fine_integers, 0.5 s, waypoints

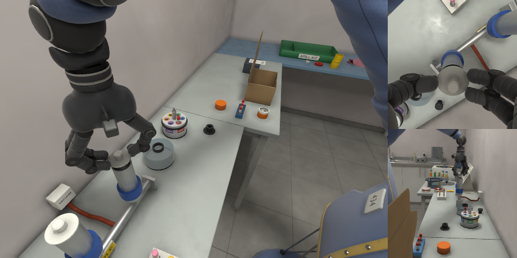R 663 222 234, 1 0 -100, 47 88 1, 38, tips 0 -31 159, 15 29 160, -15 30 160. Camera 393 352 545, 41 -64 -65, -83 -56 3
66338,22247,23420,7604,30369,65,3811,0,-3126,15909,1517,2914,16019,-1517,2955,16039

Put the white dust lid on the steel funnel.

66359,22241,22006,7575,30268,66,2315,0,-2621,15701,1517,2501,15887,-1517,2449,15833
